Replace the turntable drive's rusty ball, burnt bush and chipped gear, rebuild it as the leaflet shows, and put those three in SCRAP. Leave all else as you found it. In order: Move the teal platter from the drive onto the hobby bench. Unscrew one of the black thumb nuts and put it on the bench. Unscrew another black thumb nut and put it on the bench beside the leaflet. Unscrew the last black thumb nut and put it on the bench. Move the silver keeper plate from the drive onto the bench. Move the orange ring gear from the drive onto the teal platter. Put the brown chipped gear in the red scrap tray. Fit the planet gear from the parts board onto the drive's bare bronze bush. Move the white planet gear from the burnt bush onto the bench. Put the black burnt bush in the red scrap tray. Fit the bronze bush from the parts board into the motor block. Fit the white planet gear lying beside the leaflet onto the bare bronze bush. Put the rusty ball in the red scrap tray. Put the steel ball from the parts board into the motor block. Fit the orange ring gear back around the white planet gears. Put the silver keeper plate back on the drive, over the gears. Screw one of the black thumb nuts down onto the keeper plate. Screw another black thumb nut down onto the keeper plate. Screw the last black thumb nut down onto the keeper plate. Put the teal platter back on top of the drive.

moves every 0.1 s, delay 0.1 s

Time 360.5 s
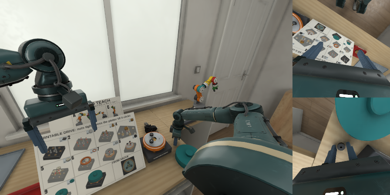C524 R549643384500600501463501407024e588554330 L447559310500600500426500433110e406521249

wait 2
R500499500500500500495
R500494500
R500486500
R499472500500498500500
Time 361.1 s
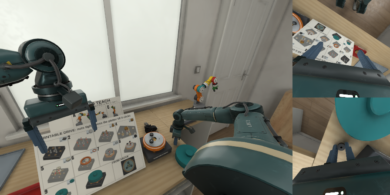C524 R549642384500600501463501407024e589553329 L447559310500600500426500433110e406521249

R497460499499493500500
R492453498499479500500
R487453495499464499500
R483463494500454499500
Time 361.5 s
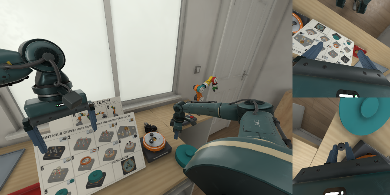C524 R547625384500600500483500401024e592550327 L447559310500600500426500433110e406521249

R482476494500450500500
R481487494500448500500
R481492494500448500500
R481495494500448500500
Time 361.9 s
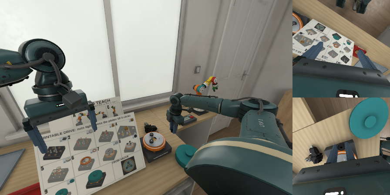C524 R539616381500600501552501415024e591550328 L447559310500600500426500433110e406521249

R481498494500448500500
R481500494500449499500e492500507 Le500500500
R481501494500449499500
R481501495500448500500
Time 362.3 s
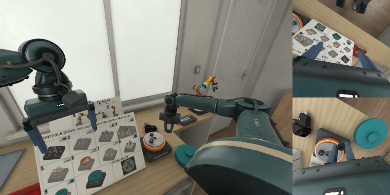C524 R531615379500600501596500472024e587550330 L447559310500600500426500433110e406521249

R482504494499448500500
R482505494500449500500
R483506494500451500500
R486509495500461500500
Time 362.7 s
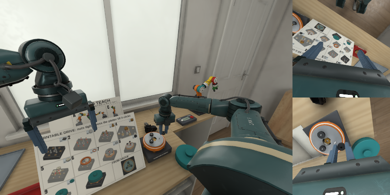C524 R524616376500600500590500544024e584552333 L447559310500600500426500433110e406521249

R490512497500472500500
R495509498500485500500
hold
hold
